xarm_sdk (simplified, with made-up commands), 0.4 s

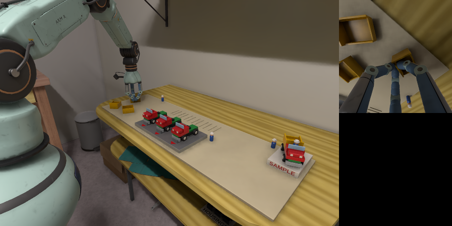R 497 358 35, 1 0 -100, 99 12 1, 2, tips 0 -8 146, 11 6 146, -6 3 147. Base. Camera -1 -508 384, 59 69 -41, 75 -66 -2
arm.set_servo_cartesian([496.9, 358.3, 35.2, 179.6, 0.0, 97.2])
arm.set_gripper_position(15)
arm.move_thumb(0.0, -8.2, 146.4)
arm.move_index(10.8, 5.8, 146.4)
arm.move_middle(-6.4, 3.4, 146.8)
base.move(0.0, 0.0, 0.0)

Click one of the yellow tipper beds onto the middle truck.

arm.set_servo_cartesian([494.9, 336.8, 63.5, 179.6, 0.0, 98.7])
arm.set_gripper_position(41)
arm.move_thumb(0.0, 8.8, 136.4)
arm.move_index(-10.2, -6.2, 132.4)
arm.move_middle(12.6, -7.6, 131.8)
base.move(-0.2, 0.1, 0.0)
